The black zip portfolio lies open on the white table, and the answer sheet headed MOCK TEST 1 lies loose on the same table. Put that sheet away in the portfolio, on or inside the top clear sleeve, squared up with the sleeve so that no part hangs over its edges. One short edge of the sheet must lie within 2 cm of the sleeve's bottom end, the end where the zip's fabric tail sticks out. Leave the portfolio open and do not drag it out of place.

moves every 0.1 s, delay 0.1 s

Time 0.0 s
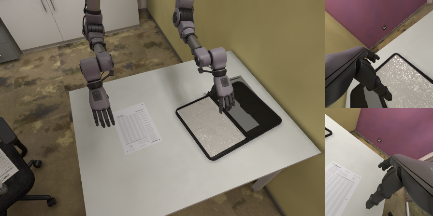C552 R437694394500600500535500406096t515488623i526605624m505606625r484606622l460602603e412654495 L566701417500600500465500594096t515512623i526395624m505394625r484394622l460398603e525647513

hold
B499499498
B497495492
B494489483
B490484473
B486478464
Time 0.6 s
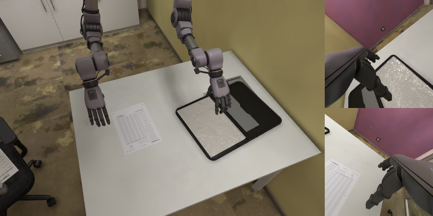C552 R430694396500600500531500405096t515488623i526605624m505606625r484606622l460602603e408654497 L558701415500600500468500595096t515512623i526395624m505394625r484394622l460398603e522647513

B483474456
B480469448
B477465441
B474462436
B471458429
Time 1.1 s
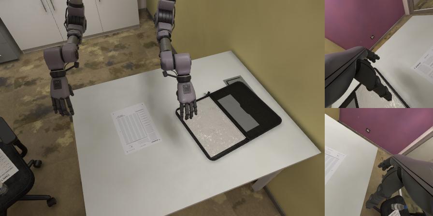C552 R391693409500600500516500401096t515488623i526605624m505606625r484606622l460602603e385654513 L522701407500600500484500599096t515512623i526395624m505394625r484394622l460398603e500647510

B470456425
B469455422
B466452418
B466451417
B466451416
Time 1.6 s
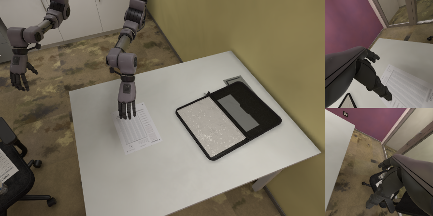C552 R330693446500600500488500401096t515488623i526605624m505606625r484606622l460602603e353654548 L455701409500600500511500599096t515512623i526395624m505394625r484394622l460398603e463647513

B465450413
B465451416
B466451417
B468454421
B469456423
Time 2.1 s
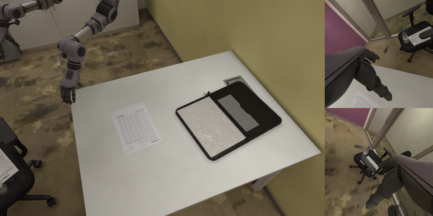C552 R273693512500600500456500410096t515488623i526605624m505606625r484606622l460602603e330654596 L379701436501600500543500590096t515512623i526395624m505394625r484394622l460398603e424647529

B470458427
B474462435
B476464439
B479468446
B482472454
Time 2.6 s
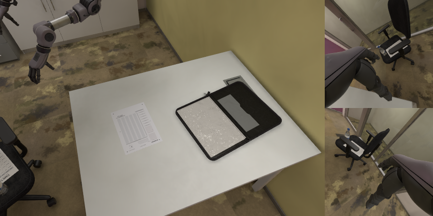C552 R248693570500600500436500423096t515488623i526605624m505606625r484606622l460602603e323654639 L332701470500600500564500577096t515512623i526395624m505394625r484394622l460398603e397647550

B486477462
B489483471
B493488480
B496493488
hold
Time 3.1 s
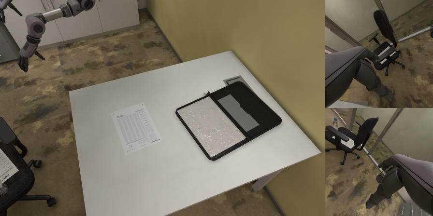C552 R241694598500600500427500431096t515488623i526605624m505606625r484606622l460602603e324654661 L313701489500600500572500569096t515512623i526395624m505394625r484394622l460398603e386647564

hold
hold
hold
hold
hold
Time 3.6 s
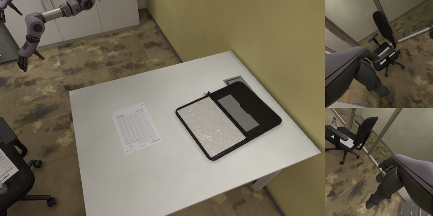C552 R241694598500600500427500431096t515488623i526605624m505606625r484606622l460602603e324654662 L313701490500600500573500569096t515512623i526395624m505394625r484394622l460398603e386647564

L510502496500497500500t500499500i500501500m500501500r500501500l500501501
L522504492501494500500t500496501i500504501m500505500r500505500l501503502
L536507487501491500500t500492501i499507501m500508500r501508500l501506503
L544508483501489500500t500490501i499510501m500510500r501510500l502507504
L549509481502487499500t500489500i499511500m500511500r501510500l502508504
L550509481502487499500t500489500i499510500m500511500r501511500l501505502
